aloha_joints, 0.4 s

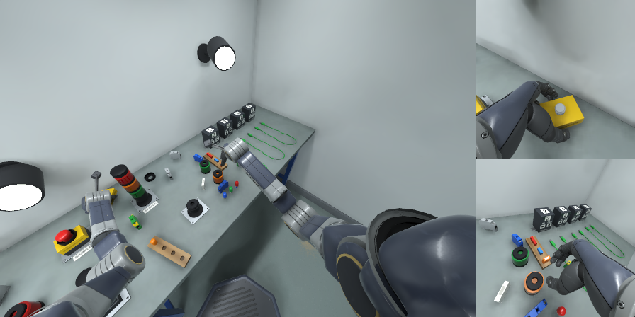R joints 12 38 -40 78 5 -70 57, 628 -77 947, 13 29 -95, 94 -35 2, 28, tips 15 26 124, 24 68 125, 7 68 125, -10 40 66, -21 39 59. L joints 17 39 18 40 -40 -37 88, 641 511 821, 54 -3 -84, -3 -100 2, 74, tips 15 -2 124, 24 -91 126, 6 -91 125, -10 -40 66, -22 -40 59. Torso joints 656. Base. Camera 112 -19 1517, 66 -17 -73, -25 -97 0
[0.299, 0.688, 0.311, 0.698, -0.702, -0.643, 1.535, 0.77, 0.015, -0.002, 0.124, 0.024, -0.091, 0.126, 0.006, -0.091, 0.125, -0.010, -0.040, 0.066, -0.022, -0.040, 0.059, 0.203, 0.666, -0.696, 1.361, 0.095, -1.222, 0.987, 0.29, 0.015, 0.026, 0.124, 0.024, 0.068, 0.125, 0.007, 0.068, 0.125, -0.010, 0.040, 0.066, -0.021, 0.039, 0.059, 0.656, 0.000, 0.000, 0.000]

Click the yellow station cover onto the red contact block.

[0.298, 0.684, 0.313, 0.710, -0.694, -0.647, 1.526, 0.77, 0.015, -0.002, 0.124, 0.024, -0.091, 0.126, 0.006, -0.092, 0.125, -0.010, -0.040, 0.066, -0.021, -0.040, 0.059, 0.204, 0.666, -0.696, 1.363, 0.095, -1.224, 0.987, 0.29, 0.015, 0.026, 0.124, 0.023, 0.068, 0.125, 0.007, 0.069, 0.125, -0.010, 0.040, 0.066, -0.021, 0.039, 0.060, 0.656, 0.000, 0.000, 0.000]
